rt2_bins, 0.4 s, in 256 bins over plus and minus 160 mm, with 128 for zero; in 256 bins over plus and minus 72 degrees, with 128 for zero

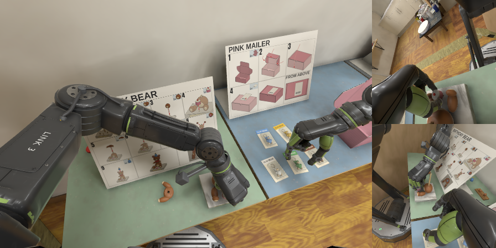R 320 -325 164, -41 11 -91, 26 97 0, 28, tips 15 17 125, 15 77 125, 7 43 74, -10 41 66, -21 39 59. L 254 -128 48, 14 -9 -99, 80 60 6, 8, tips 15 -31 124, 15 -62 125, 7 -45 63, -10 -42 56, -22 -42 51. Base. Head 0 53. Camera 97 -3 627, 60 0 -80, 0 -100 0

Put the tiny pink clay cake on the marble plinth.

0 128 128 128 128 128 128 180 128 128 128 128 128 128 128 128 128 128 128 128 128 128 128 128 129 123 127 130 128 255 128 128 128 128 128 128 128 128 128 128 128 128 128 128 128 128 128 128 128 128
